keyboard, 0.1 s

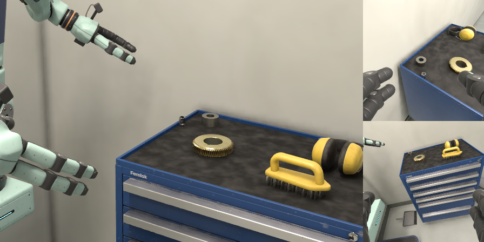R -212 397 887, 41 45 79, 78 28 -56, 152, tips 0 -92 177, 15 90 178, -15 90 178. L -143 457 1718, 86 51 5, 12 -11 -99, 105, tips 0 68 177, 15 -60 178, -15 -60 178. Camera 1636, 1 36 93, 100 -3 0

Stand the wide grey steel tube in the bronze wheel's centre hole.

L> d15 f7 w2 q1 j2 x17 thumb 0 -2 0 index 0 3 0 middle 0 3 0
